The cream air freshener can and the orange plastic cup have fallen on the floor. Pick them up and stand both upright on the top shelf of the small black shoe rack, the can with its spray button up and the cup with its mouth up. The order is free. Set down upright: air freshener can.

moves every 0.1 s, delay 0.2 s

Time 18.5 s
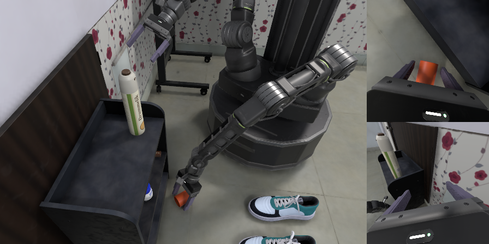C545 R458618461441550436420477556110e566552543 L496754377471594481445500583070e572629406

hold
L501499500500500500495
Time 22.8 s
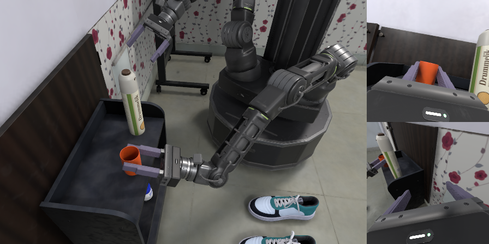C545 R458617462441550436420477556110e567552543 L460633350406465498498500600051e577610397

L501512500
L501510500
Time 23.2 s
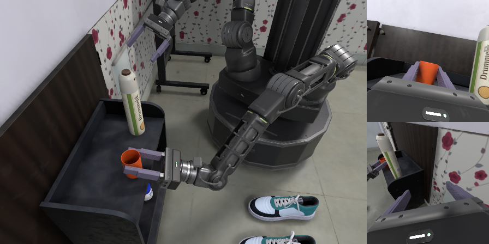C545 R458617461441550436420477556110e567552543 L460638349406466498498500600051e577614397

hold
L501502500
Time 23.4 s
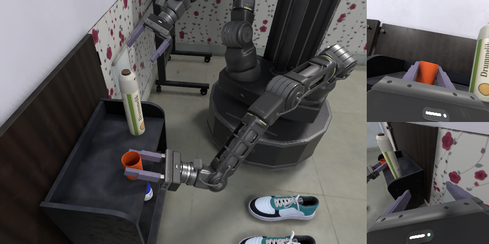C545 R458617461441550436420477556110e567552543 L460639349406465498498500600051e577616397

hold
hold
L501499500500500500500
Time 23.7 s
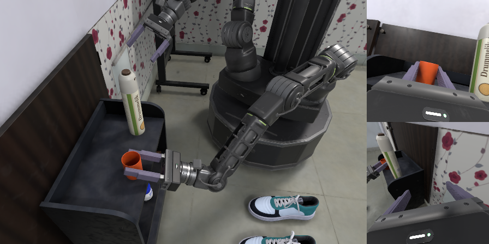C545 R458617461441550436420477556110e567552543 L460639349406465498498500600051e577616397

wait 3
L500499501500500500528
hold
hold
L501499500
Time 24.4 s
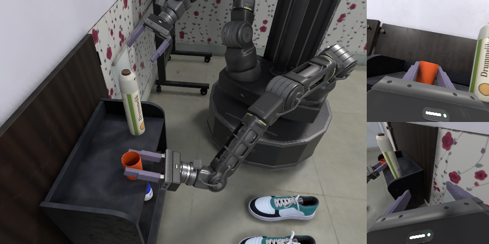C545 R458617461441550436420477556110e567552543 L460639350406465498498499600051e577616397

hold
hold
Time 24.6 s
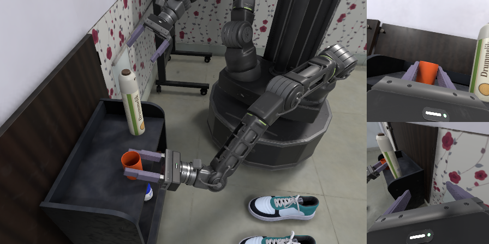C545 R458617461441550436420477556110e567552543 L460639350406465498498499600063e577616397

hold
hold
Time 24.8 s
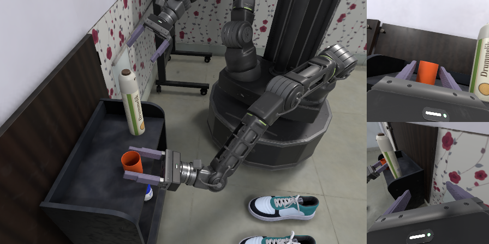C545 R458617461441550436420477556110e567552543 L460639350406465498498499600079e577616397

L503498500
L510498500
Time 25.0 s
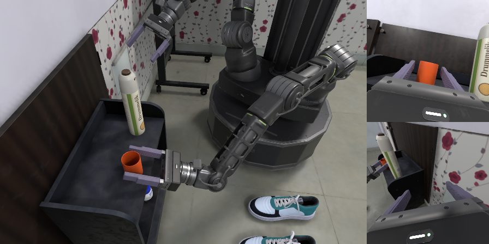C545 R458617461441550436420477556110e567552543 L460639350406465498498499600079e577616397

L518497500
L527494500
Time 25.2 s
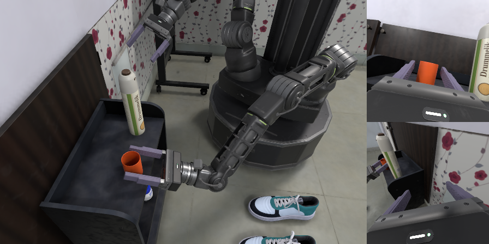C545 R458617461441550436420477556110e567552543 L462638350406465498498499600079e577613397

L536489500
L542483499e526459482
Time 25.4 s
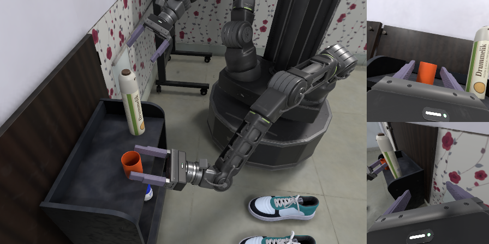C545 R458617461441550436420477556110e567552543 L467638350406465498498499600079e579607396

L541477501e538459474
L532471503499501500500e533463483
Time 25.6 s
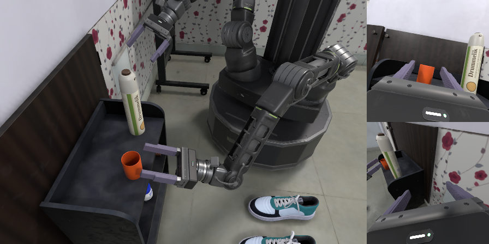C545 R458617461441550436420477556110e566552543 L479633349406465497497499600079e583598393

L521472504e525472491
L512477502e521482492
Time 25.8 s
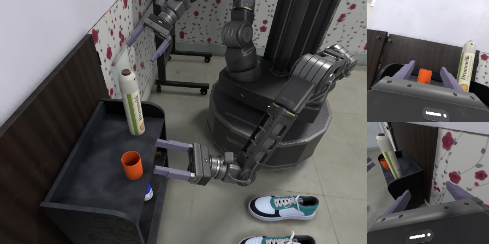C545 R458617461441550436420477556110e567552543 L484629350406466497498499600079e591590389

L506484501e514491494
Le506496497
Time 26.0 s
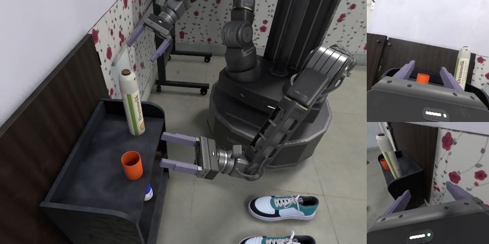C545 R458617461441550436420477556110e567552543 L486624351406466498498500600079e596585388

hold
hold
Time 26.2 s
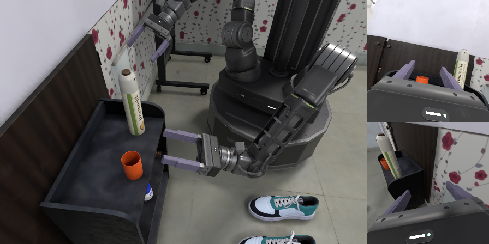C545 R458617461441550436420477556110e567552543 L487622351406466498498500600079e597584387

hold
hold
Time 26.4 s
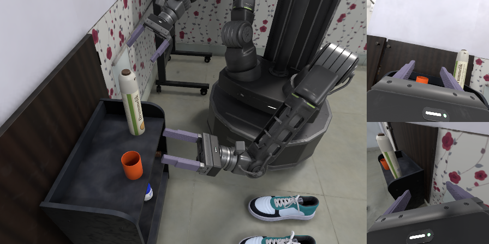C545 R458617461441550436420477556110e566552543 L487622351406466498498500600079e597584387

hold
hold
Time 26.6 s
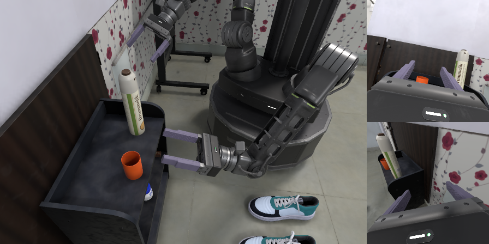C545 R458617461441550436420477556110e566552543 L487622351406466498498500600079e597584387

hold
hold
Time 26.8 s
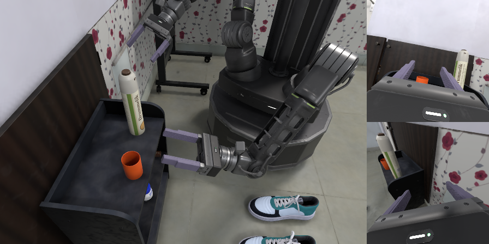C545 R458617461441550436420477556110e566552543 L487622351406466498498500600079e597584387

hold
hold
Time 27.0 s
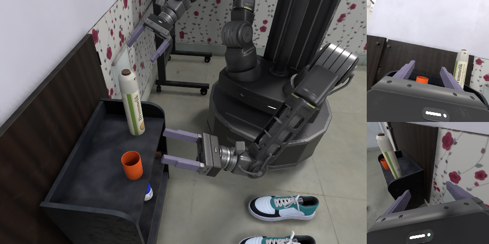C545 R458617461441550436420477556110e566552543 L487622351406466498498500600079e597584387

hold
hold
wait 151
done
